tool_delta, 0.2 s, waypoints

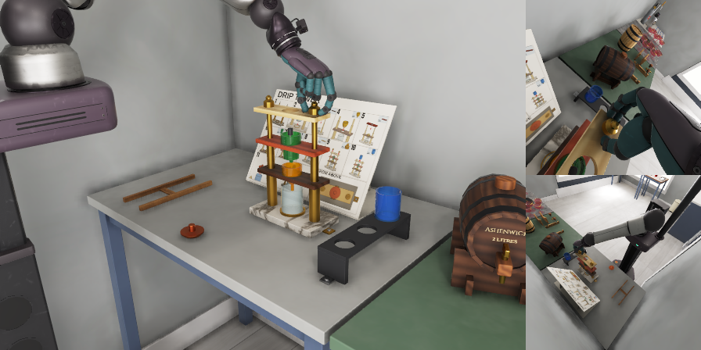R 106 229 1013, -1 100 0, 80 1 -60, 32, tips 15 24 124, 23 70 126, 7 70 125, -10 41 63, -21 39 58. Base. Camera 526, -1 36 93, 100 4 0

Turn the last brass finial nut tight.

R499500500500499444501t500500500i500500500m500500500r500500502l500500502 B500500500
